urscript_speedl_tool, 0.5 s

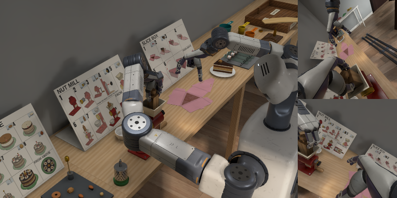R 186 834 1474, -10 99 -14, -81 0 59, 96, tips 15 -11 123, 24 106 124, 6 105 125, -10 40 66, -22 39 60. L 25 856 1334, -1 100 2, -58 1 -81, 36, tips 15 -20 124, 24 -70 126, 6 -70 126, -10 -43 56, -22 -42 51. Base. Camera 1956, 0 55 84, 100 -1 0

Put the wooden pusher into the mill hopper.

speedl(in_tool([0.000, 0.000, 0.000, 0.00, 0.00, 0.00]), a=5) # right
rq_move(0) # right
set_thumb([0.000, 0.000, 0.000]) # right
set_index([0.000, 0.000, 0.000]) # right
set_middle([0.000, 0.000, 0.000]) # right
set_ring([0.000, 0.000, 0.000]) # right
set_little([0.000, 0.000, 0.000]) # right
speedl(in_tool([0.000, 0.000, 0.042, 0.00, 0.00, 0.00]), a=5) # left
rq_move(200) # left
set_thumb([0.000, 0.000, 0.000]) # left
set_index([0.000, 0.000, 0.000]) # left
set_middle([0.000, 0.000, 0.000]) # left
set_ring([0.000, 0.000, 0.000]) # left
set_little([0.000, 0.000, 0.000]) # left
set_base([0.000, 0.000, 0.000])
